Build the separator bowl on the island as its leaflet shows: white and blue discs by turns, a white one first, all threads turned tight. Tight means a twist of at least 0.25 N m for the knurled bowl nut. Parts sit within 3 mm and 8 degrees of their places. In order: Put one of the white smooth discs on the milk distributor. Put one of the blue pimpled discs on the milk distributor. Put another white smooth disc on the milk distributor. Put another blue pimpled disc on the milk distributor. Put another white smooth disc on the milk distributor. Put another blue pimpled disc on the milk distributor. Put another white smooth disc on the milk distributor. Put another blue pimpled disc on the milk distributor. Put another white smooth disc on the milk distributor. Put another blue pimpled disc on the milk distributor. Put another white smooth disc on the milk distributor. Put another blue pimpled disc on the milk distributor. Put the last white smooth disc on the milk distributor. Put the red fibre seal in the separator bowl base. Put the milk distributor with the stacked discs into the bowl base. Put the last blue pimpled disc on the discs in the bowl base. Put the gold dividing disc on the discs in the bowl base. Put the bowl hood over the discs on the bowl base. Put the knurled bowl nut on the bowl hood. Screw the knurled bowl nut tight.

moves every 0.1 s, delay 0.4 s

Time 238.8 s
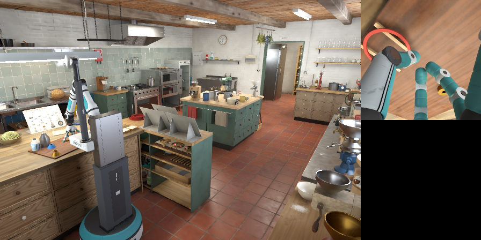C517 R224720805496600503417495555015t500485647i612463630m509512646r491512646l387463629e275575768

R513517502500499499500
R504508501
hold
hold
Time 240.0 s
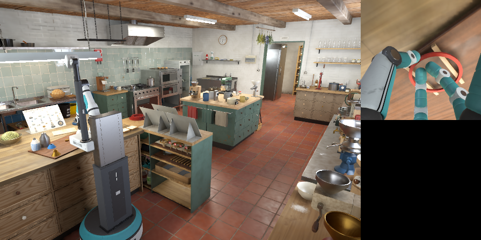C517 R245733809500600500412500548015t500485647i613463629m509512646r491512646l387463629e277578777

hold
hold
hold
hold
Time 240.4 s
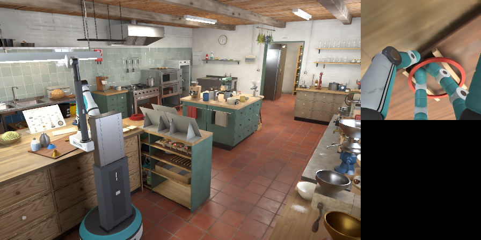C517 R246735809500600500412500548015t500485647i613463629m509512646r491512646l387463629e275580779

R500500500
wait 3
Rt500502500m499499500r501499500
Rt500505500m497496500r503496500
Rt500505500
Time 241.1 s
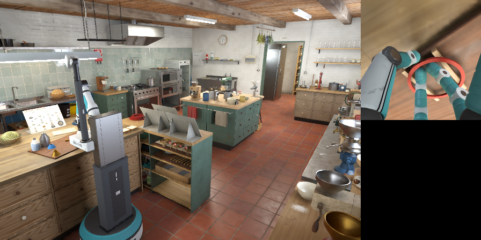C517 R245735809500600500412500548015t500485647i613463629m509512646r491512646l387463629e275580779

Rt500505500m497496500r503496500
Rt500505500m497496500r503495500
Rt500500499m499499500r504495501
Rt500504497i499500501m498497497r503497497l501500500
Rt500508495i495502505m496495496r504495495l503501503
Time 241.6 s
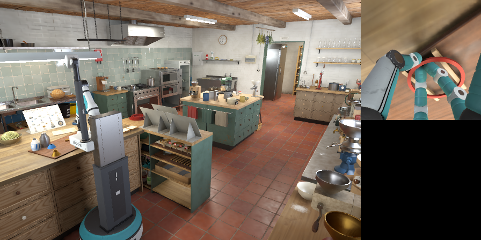C517 R245735809500600500412500548008t500489647i613463629m507510647r493510647l387463629e275580779

Rt500509495i494502505l506502505
Rt500508496i494502505m495495497l506502505
Ri494502505m496494496r504495496l506502505
Ri494502505l506502505
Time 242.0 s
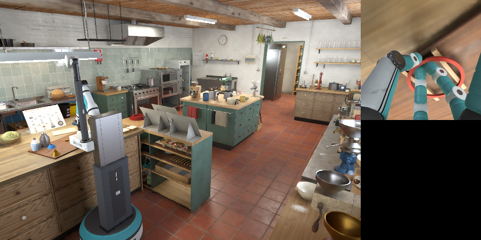C517 R245735809500600500412500548005t500489647i612464629m507508647r494508648l388463630e275580779

Ri494502505l506502505
R501495500i494502504l506502504
R501491500i497501502l506502504
R501489500
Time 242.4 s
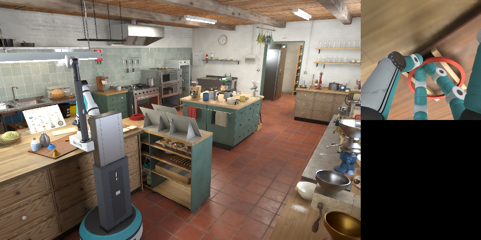C517 R245735809500600500412500548004t500491647i605466636m506509647r494508647l394465635e275580779

R501486500i497501502l505502503
R501475500
R500463500500499500500
R497456501500495501500l503501501
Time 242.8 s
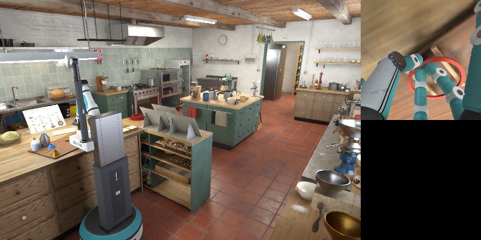C517 R245733809500600500412500548004t500491647i599468640m506509647r494508647l402468641e276579778

R492453503500489502500
R487453505500483502500m497493496l503501501
R484454505499480503500l503501501
R483454506499478504500
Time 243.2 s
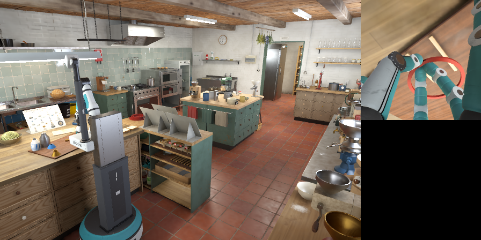C517 R245720809499600500412499547004t500491647i596469642m506509647r494508647l406469643e283573771

R483454506500478504500
R483454506500479504500
R483454506499478503500
R483454506499478503500
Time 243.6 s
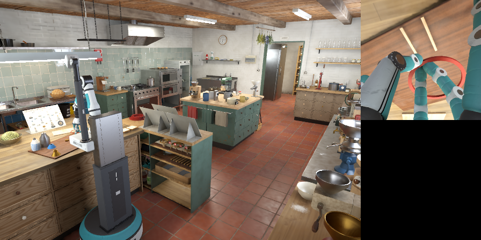C517 R238699811495600499403495522004t500491647i596469642m507508647r494508647l410471644e294567761

R483455506500479504500
R484454506500479504500
R484455506500479504500
R486463505499482503500
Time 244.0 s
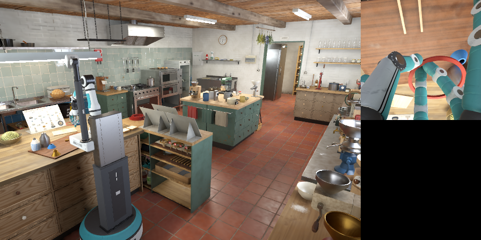C517 R230679813490599497401490488004t500491647i596469642m507508647r494508647l411471645e299565755

R490472504499487502500
R495485503500493502500
R500495501m495494496r502495497
hold
